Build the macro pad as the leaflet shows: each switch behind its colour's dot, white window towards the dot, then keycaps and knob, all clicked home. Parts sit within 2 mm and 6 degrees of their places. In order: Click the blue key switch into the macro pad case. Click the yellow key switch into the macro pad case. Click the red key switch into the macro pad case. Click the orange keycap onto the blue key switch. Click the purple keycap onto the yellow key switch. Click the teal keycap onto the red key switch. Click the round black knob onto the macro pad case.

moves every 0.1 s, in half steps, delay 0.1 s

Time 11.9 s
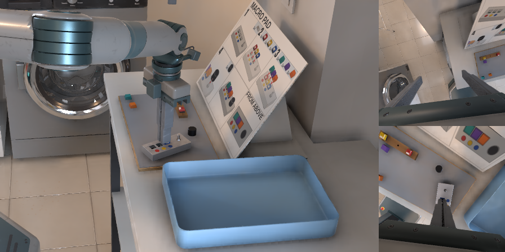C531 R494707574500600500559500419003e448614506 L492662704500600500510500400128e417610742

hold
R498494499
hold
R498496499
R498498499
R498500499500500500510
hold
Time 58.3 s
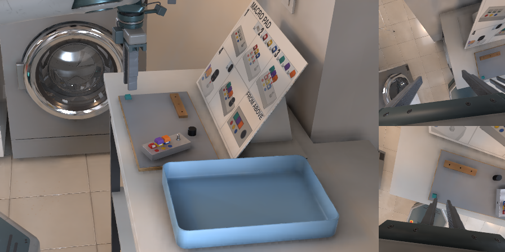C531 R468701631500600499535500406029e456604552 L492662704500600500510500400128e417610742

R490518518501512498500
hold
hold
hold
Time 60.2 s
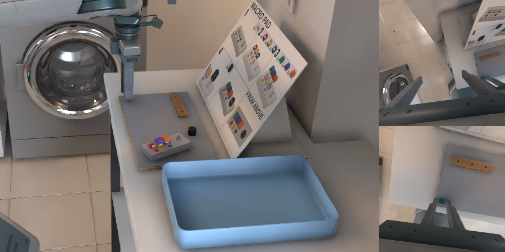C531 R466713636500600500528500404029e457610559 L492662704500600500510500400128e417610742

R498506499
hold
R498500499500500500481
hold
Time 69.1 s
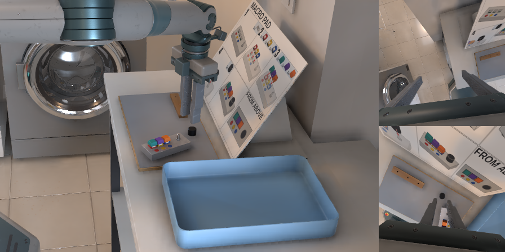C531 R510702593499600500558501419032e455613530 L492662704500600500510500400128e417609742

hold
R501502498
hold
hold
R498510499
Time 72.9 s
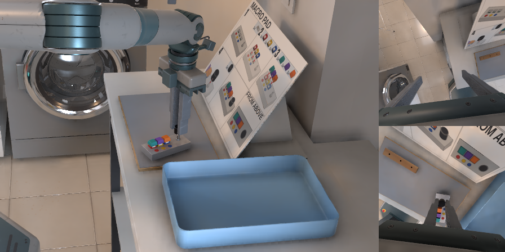C531 R502703579500600500559500419021e451611515 L492662704500600500510500400128e417610742

R497508498
R498508499
R498510499
R498512499
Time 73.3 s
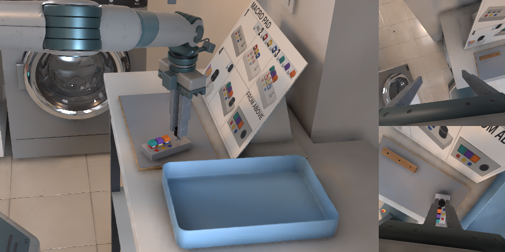C531 R502704579500600500559500419021e451612515 L492662704500600500510500400128e417610742

R498512499
R498512499
R498514499
R497514501
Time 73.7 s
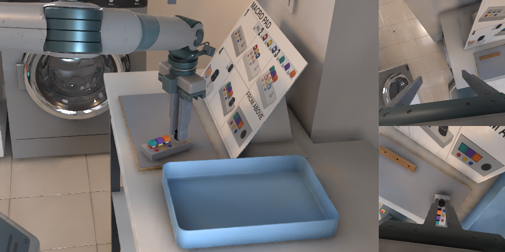C531 R503707579500600500559500419021e451613515 L492662704500600500510500400128e417610742

R497518501
R497520501
R498516499500500500500
R498508499
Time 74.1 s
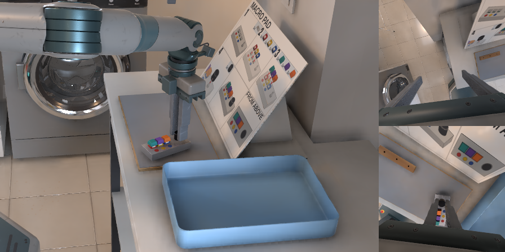C531 R503707579500600500559500419021e451613515 L491662704500600500510500400128e417610742

R498498499
R498494499
hold
hold
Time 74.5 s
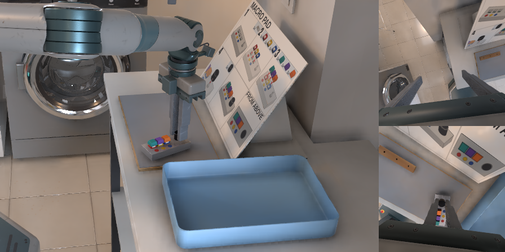C531 R503707579500600500559500419021e451613515 L492662704500600500510500400128e417610742

hold
hold
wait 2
R497498501500500500511
hold
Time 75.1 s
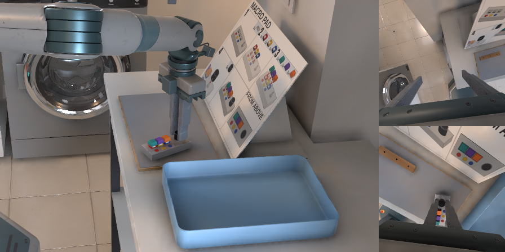C531 R503707579500600500559500419021e451613515 L492662704500600500510500400128e417610742

hold
hold
R497498498
R497486498
R498468499500500500528
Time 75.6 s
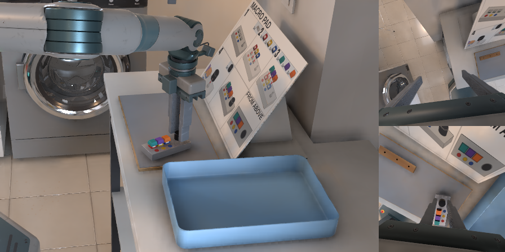C531 R503707579500600500559500419032e451613515 L492662704500600500510500400128e417610742

R498434499
R498406499
R498384499
R498380499e486440503
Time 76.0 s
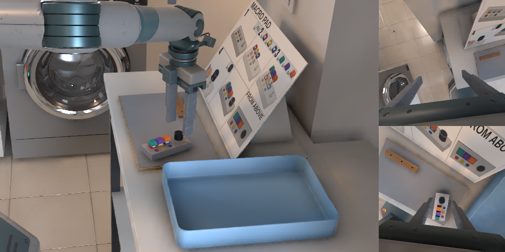C531 R503699579500600500559500419060e450609514 L492662704500600500510500400128e417610742

R497400498
R496428499
R497458501
hold
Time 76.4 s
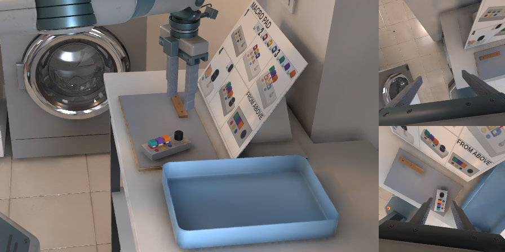C531 R503682579500600500559500419060e448600514 L492662704500600500510500400128e417609742

hold
hold
hold
hold
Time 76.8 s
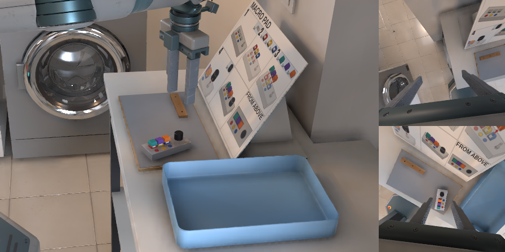C531 R503679579500600500559500419060e448599514 L492662704500600500510500400128e417609742

hold
hold
hold
hold
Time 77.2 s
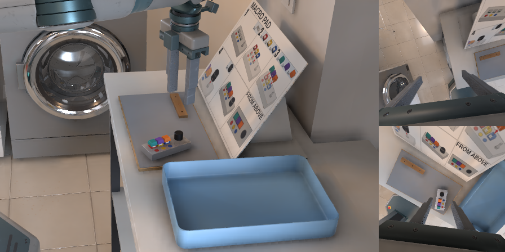C531 R503679579500600500559500419060e448599514 L492662704500600500510500400128e417609742

hold
hold
hold
hold
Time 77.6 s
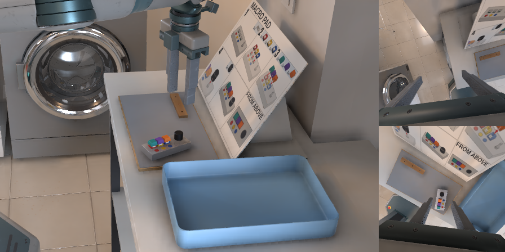C531 R503679579500600500559500419060e448599514 L492662704500600500510500400128e417609742

done
